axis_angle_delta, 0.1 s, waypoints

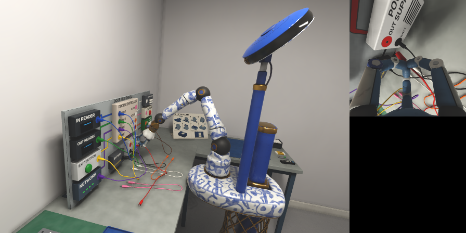R 599 -95 129, 51 1 -86, -86 -1 -51, 0, tips 0 -9 131, 8 1 134, -7 1 134. Base. Camera 137 1055 663, 19 -95 -24, -97 -22 8

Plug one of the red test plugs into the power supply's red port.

position: 1.9 -0.2 -0.5; rotation: -0.17 -0.18 0.97 0.5; gripper: 1.3; thumb: 0.0 1.4 -1.1; index: -2.4 -1.1 -2.3; middle: 2.5 -1.1 -2.4
base: 0.0 0.0 0.0
